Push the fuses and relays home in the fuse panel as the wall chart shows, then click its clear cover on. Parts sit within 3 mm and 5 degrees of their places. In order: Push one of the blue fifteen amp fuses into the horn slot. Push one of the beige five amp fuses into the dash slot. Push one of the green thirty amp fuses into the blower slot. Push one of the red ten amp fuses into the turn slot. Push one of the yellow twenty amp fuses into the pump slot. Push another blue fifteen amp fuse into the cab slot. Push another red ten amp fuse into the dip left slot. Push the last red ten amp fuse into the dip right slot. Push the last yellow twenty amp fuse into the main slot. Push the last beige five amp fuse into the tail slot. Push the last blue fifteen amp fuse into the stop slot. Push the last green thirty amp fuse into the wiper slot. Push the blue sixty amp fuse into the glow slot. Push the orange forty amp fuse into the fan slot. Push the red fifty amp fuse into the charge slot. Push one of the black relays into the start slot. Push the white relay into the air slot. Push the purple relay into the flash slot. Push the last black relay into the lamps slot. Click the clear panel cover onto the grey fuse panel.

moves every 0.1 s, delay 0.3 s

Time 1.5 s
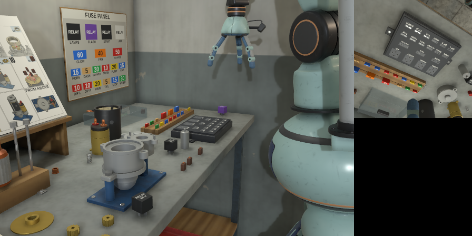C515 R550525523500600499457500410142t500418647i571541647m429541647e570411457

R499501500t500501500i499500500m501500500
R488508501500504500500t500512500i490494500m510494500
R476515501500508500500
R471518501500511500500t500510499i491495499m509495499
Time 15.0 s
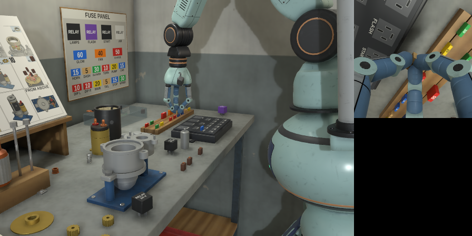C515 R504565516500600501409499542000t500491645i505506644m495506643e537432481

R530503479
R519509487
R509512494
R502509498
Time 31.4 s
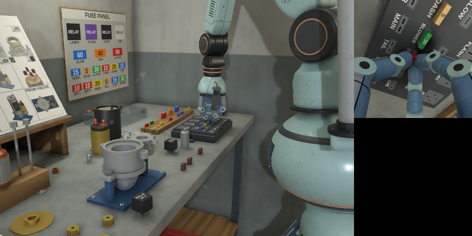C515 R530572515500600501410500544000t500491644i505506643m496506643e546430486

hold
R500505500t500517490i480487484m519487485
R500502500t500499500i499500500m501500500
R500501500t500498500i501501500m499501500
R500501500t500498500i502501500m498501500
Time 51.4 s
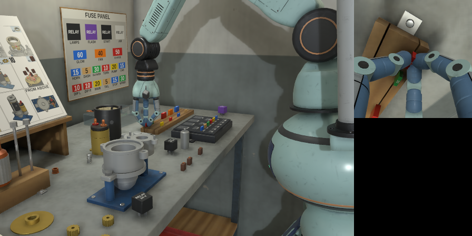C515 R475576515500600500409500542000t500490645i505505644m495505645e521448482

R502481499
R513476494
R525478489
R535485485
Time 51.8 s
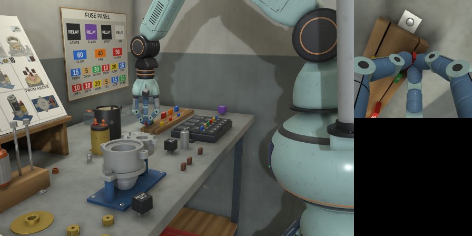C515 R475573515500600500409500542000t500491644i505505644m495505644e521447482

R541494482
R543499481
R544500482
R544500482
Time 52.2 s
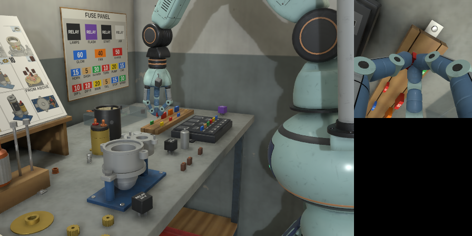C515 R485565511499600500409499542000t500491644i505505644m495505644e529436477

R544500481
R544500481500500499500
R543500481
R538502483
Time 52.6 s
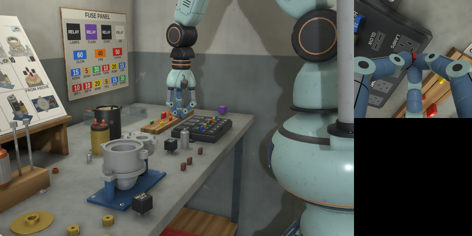C515 R506565501499600500409499542000t500491644i505505644m495505644e538428474

R530504487
R519509492
R508512497
R502509499
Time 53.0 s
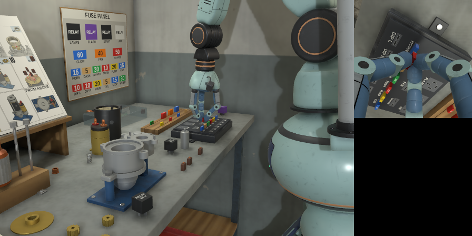C515 R524566493499600500409499542000t500491644i505505644m495505644e545422471

hold
hold
hold
R500503501500501500500
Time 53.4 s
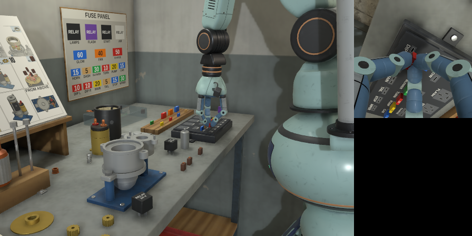C515 R527569492500600500409500542000t500491644i505505644m495505644e544424472

R500506502500502500500
R500505502
R500503501
R500503500
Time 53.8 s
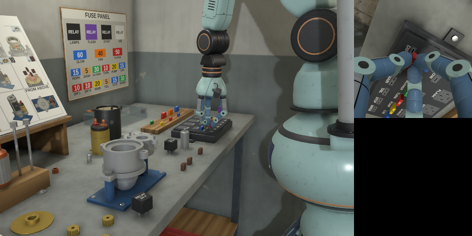C515 R527570492500600500410500543000t500491644i505505644m495505644e544424473

R500504500
R500506500
R500509500
R500511500
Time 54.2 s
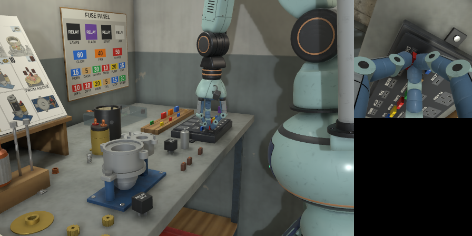C515 R527572492500600500410500543000t500491644i505505644m495505644e542425474

R500512500i465477461
R500509500
hold
hold
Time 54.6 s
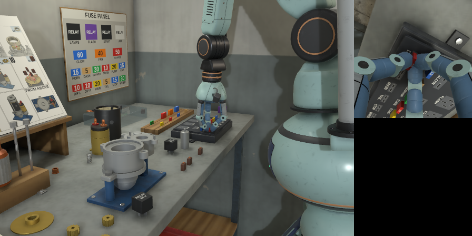C515 R527573492500600500410500543000t500491644i505506644m496506644e541427476

R500505500t500516490i479486483m521486483
R500502500t500501500i499500500m501500500
R500501500t500498500i501501500m498501500
R500501500t500497500i502501500m498501500
Rt500498499
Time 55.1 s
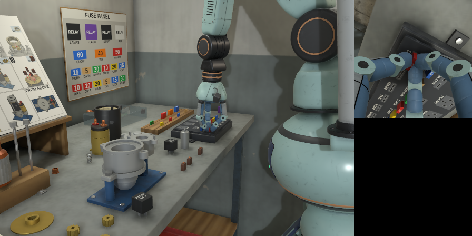C515 R527573492500600500410500543000t500491644i505506644m496506644e541427475

R500497500m499500500
R499484501
R496473504t500499500i501500500m499500500
R487477517t500499501i504501500m496501500
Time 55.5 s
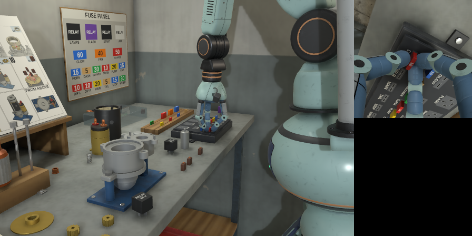C515 R527573492500600500410500544006t500487644i507508644m493508645e541427475

R477487530t500497502i506502501m494501501
R471498538t500497502m494501502
R470504540500499500500t500497502i504501502
R470505540m497501501
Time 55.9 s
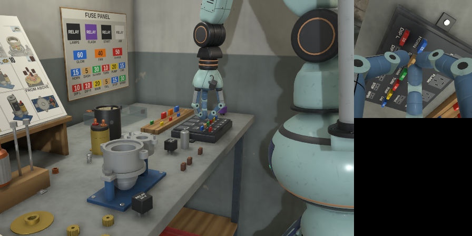C515 R523564497500600500410500543010t500486644i510508645m491508645e547422471

R470505539t500498501i502500501
R470505539t500499500
R471504538
R474503535
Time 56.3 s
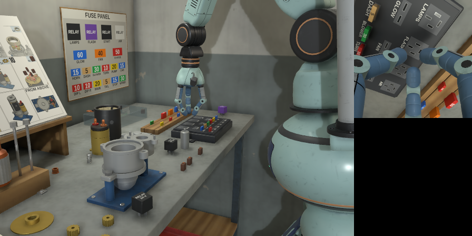C515 R510565515500600500410500543018t500483647i515509647m486509646e541428479

R479504529501499500500
R486507520
R492509512
R496506505
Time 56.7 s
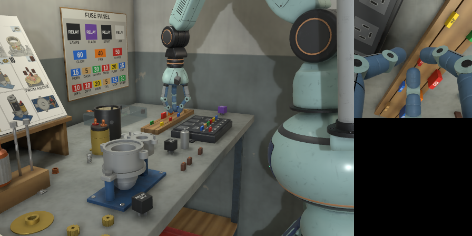C515 R499567529500600500410500543020t500482646i515509647m485509647e535437487

hold
R500500499500500501500
hold
hold
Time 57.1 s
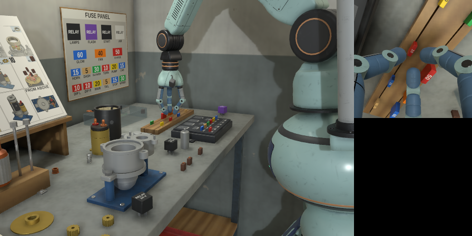C515 R495570536501600500409500542020t500482646i515509647m485509647e533443491

R500506500
R500513499
R500515499
R500512500
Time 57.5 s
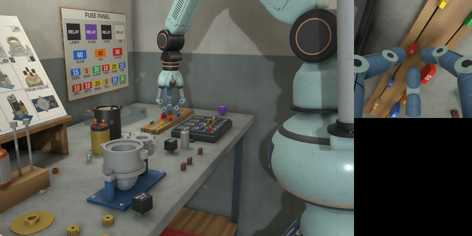C515 R495570535500600500409500542020t500482646i515509647m485509647e533443491

R500507500
hold
hold
Rt500505500i496497500m504497500
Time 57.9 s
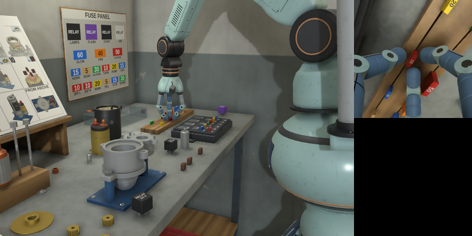C515 R495575535500600500409500542020t500482646i515509647m485509647e531446493

hold
Rt500505500i495497500m504497500
Rt500505500i495497500m505497500
Rt500505500i495497500
Rt500506497i491495495m509495495
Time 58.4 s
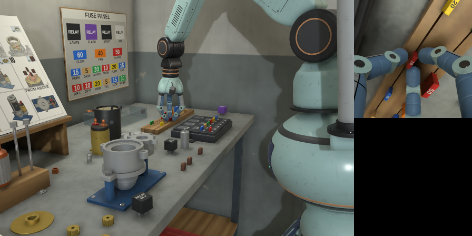C515 R495576535500600500409500542013t500486647i513507647m487508647e531446493

Rt500520487i474485479m525485480
Rt500531476i463478461m535478463
Rt500533473i465477459m535478460
Rt500533474i465477460
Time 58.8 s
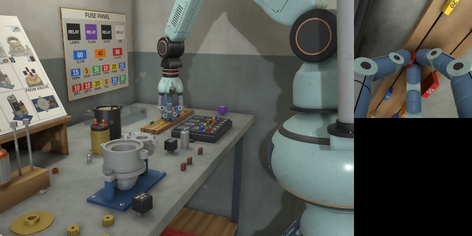C515 R495576535500600500409500542007t500489647i510506648m491506647e531446493

hold
hold
R500490500
R502480498
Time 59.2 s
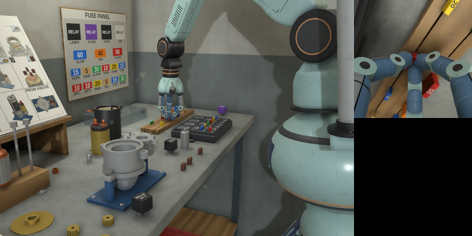C515 R495576535500600500409500542000t500491645i505506644m495506644e531446493

R511476489
R522478478
R530487470
R533495466
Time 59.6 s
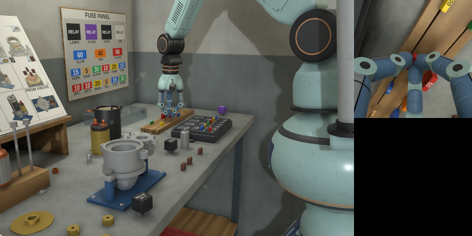C515 R495572535500600500409500542000t500491645i505506644m495506644e532443491

R535499465
R535500465
R536500464
R535500465
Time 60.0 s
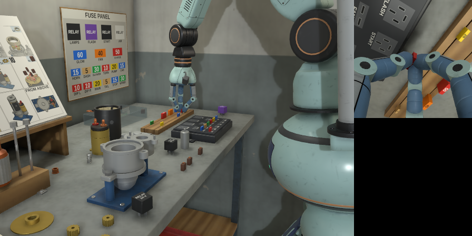C515 R507565522499600500409499542000t500491645i505506644m495506644e540432483

R531501469
R525503475
R516509484
R507513493
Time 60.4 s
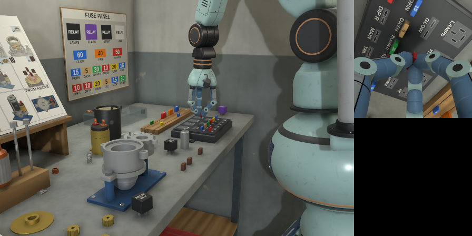C515 R523565506499600500409499542000t500491645i505506644m495506644e546424476

R502510498500500499500
hold
hold
hold
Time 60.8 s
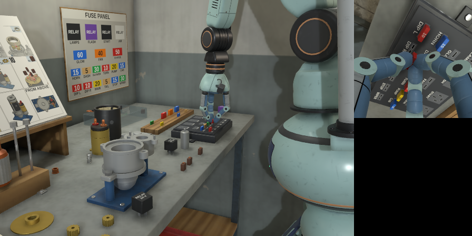C515 R530569499499600500409499542000t500491645i505506644m495506644e547424476

R500503500500501500500
R499505500
R499504500
R500503500
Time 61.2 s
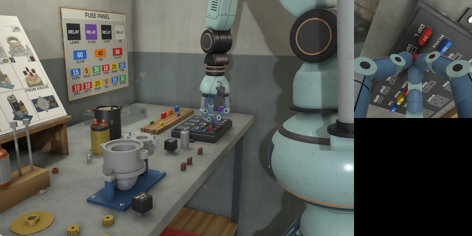C515 R531570498500600500409500542000t500491645i505506644m495506644e546424476

R500503500
R500504500
R500506500
R500509500
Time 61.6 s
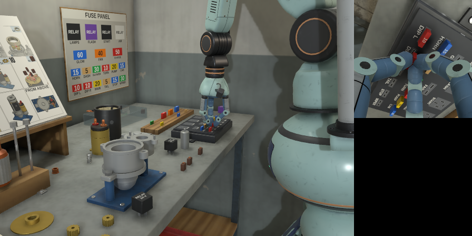C515 R530571499500600500410500543000t500491645i505506644m495506644e545426477

R500511500t500531475m534477462
R500512501
R500509501
hold
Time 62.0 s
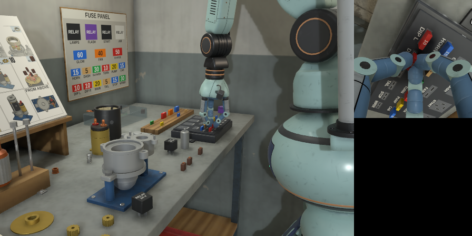C515 R530572499500600500410500543000t500492645i505506644m495506643e544427478

hold
R500505500t500517490i479486484m520486484
R500502500t500501500i499500500m501500500
R500501500t500498500i501501500m499501500
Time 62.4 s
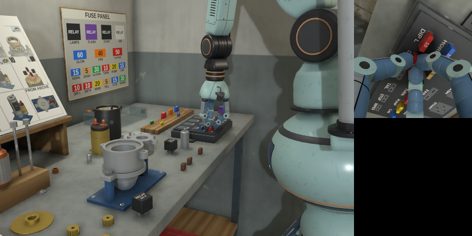C515 R530573498500600500410500543000t500492644i505507644m495507643e543427479

Rt500497500i502501500m498501500
R499501500t500498499
R499497500
R498483501i501500500
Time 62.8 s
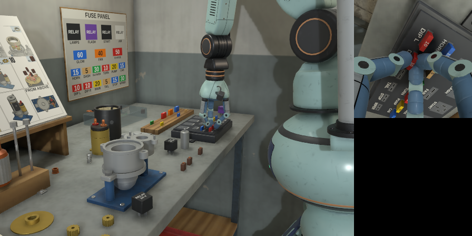C515 R530573499500600500410500543005t500490645i506508645m493508645e543427479

R493470503t500499500i501501500m499501500
R478475510i504501500m497501500
R462487517t500497501i505501501m495501501
R453498521t500496502i506501502m494500502
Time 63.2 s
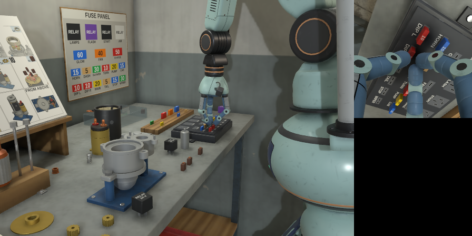C515 R529568499500600500410500543007t500488644i508508645m492508644e545425476

R450504522t500496502
R451507522i503500501m497500501
R453507521500499501500
R457506520
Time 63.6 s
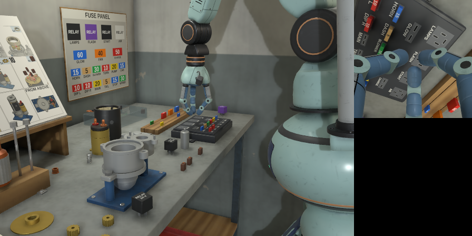C515 R513563507501600500410500543015t500484645i513509646m487509646e544425474

R462507517t500499500i501500500
R474509512m499500500
R486511507
R494507503
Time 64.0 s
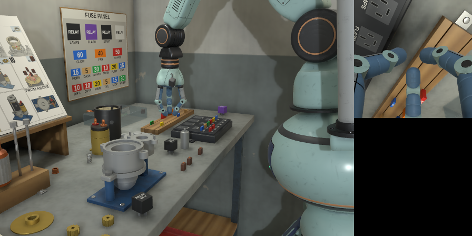C515 R493566516501600500409501542019t500483646i515509647m485509646e534434480

hold
hold
hold
R500507500
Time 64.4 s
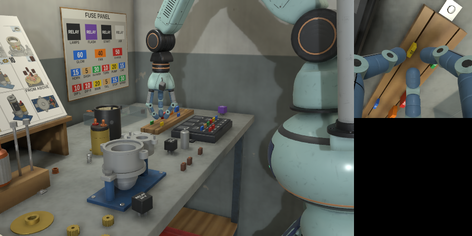C515 R487570519500600500409500542020t500482646i515509647m485509646e529440483

R500513500
R500515500
R500513500
R500508500
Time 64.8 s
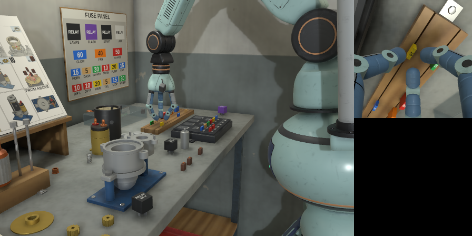C515 R487572519500600500409500542020t500482646i515509647m485509646e528440483

hold
hold
Rt500504500i496497500m504498500
hold
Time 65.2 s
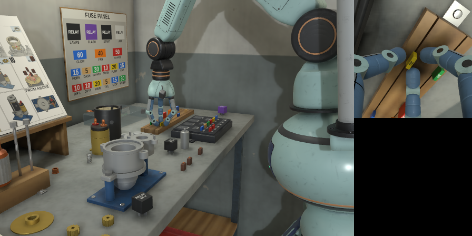C515 R487576519500600500409500542020t500482646i515509647m484509646e526444485

Rt500504500i496497500
Rt500504500i495498500m504498500
Rt500504500i495498500m504498500
Rt500502500i497499500m504498500
Rt500506497i491494495m508495496
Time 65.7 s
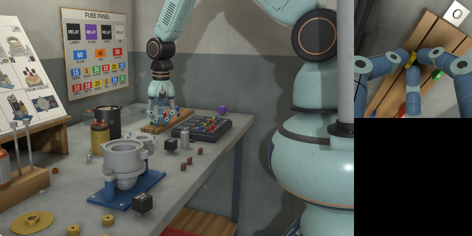C515 R487576519500600500409500542011t500486646i512506647m488507646e526444485

Rt500520487i475485479m523485481
Rt500531476i464478462m534479464
Rt500533474i464478459m535478460
Rm534478461
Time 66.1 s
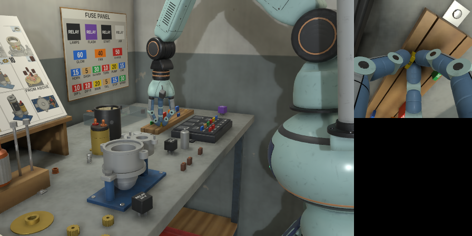C515 R487576519500600500409500542004t500488646i507505646m493506646e526444485

Rm534478462
hold
hold
R500490500
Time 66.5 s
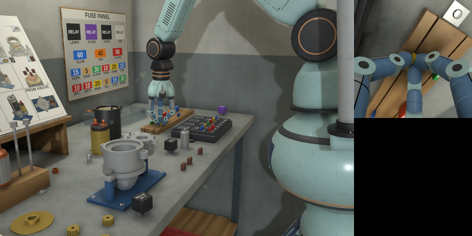C515 R487576519500600500409500542000t500491644i505505644m495505644e526444485

R502481500
R514477496
R527477492
R538485490
R545495488
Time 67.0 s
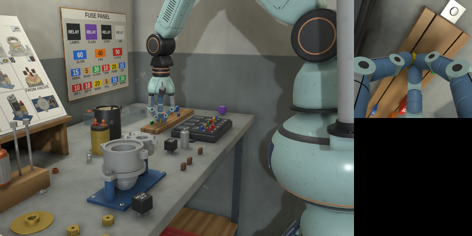C515 R488572519500600500409500542000t500491644i505505644m495505644e528441483

R547499487
R547500487
R547500487
R546500488
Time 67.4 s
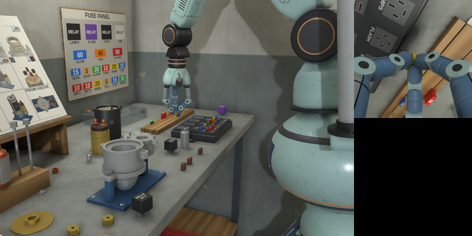C515 R500565515499600501409499542000t500491644i505505644m495505644e537431479

R540501489
R534504491
R521509494
R509513498
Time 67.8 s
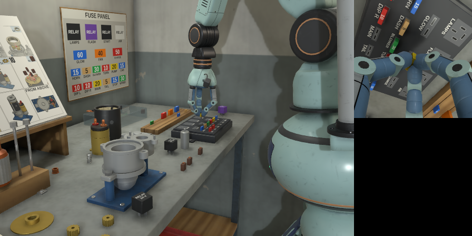C515 R523565508499600500409499542000t500491644i505505644m495505644e546425477

R503510499
hold
hold
R499503500
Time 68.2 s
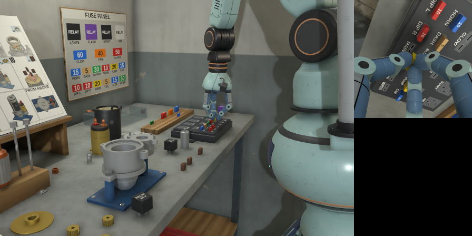C515 R533568505499600500409499542000t500491644i505505644m495505644e548425479

R498506500
R499505500
R500503500
R500503500
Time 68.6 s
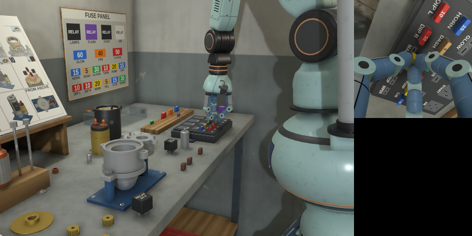C515 R533570505500600500409500542000t500491644i505505644m495505644e547426480

R500504500t500531476
R500506500
R500509500
R500512500
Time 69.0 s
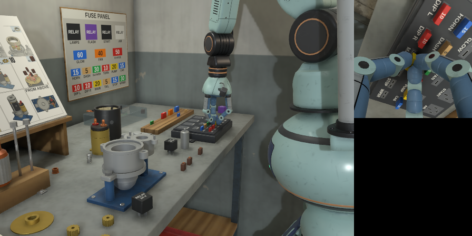C515 R533572505500600500409500542000t500491644i505505644m495505644e546427481

R500513500
hold
hold
R499506500t500524484i471481473m528481474
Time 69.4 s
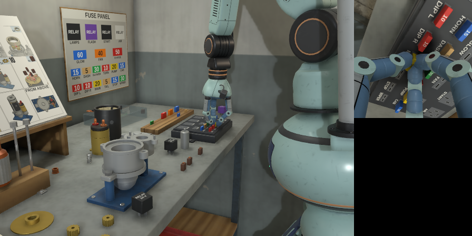C515 R533573505500600500409500542000t500492644i505506644m495506644e545428483

R499502500t500509496i489492493m511493493
R499501500t500499500i501500500m499500500
R500501500t500497500i502502500m498502500
R500501500t500498499
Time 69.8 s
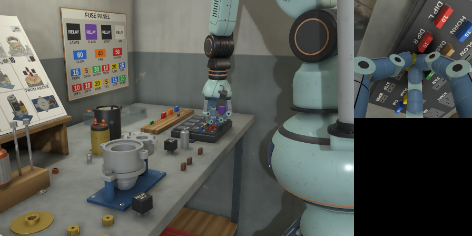C515 R533573505500600500409500542000t500491644i505506644m495506644e545428483

R500498501
R499484503i501500500
R497472508t500499500i501500500m499500500
R491476522i504501500m497501500
